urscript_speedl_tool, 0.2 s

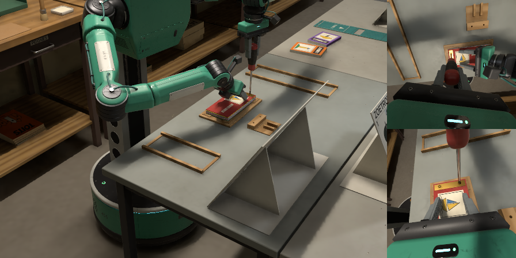R 163 852 1599, 41 70 58, 81 0 -58, 54. L 212 696 1625, 2 100 -3, -79 0 -61, 28. Base. Camera 897, 0 53 85, 100 0 0

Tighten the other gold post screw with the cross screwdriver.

speedl(in_tool([0.000, 0.000, 0.000, 0.00, 0.00, 0.00]), a=5) # right
rq_move(129) # right
speedl(in_tool([-0.002, -0.002, 0.000, 0.01, 0.00, -0.33]), a=5) # left
rq_move(255) # left
set_base([0.000, 0.000, 0.00])
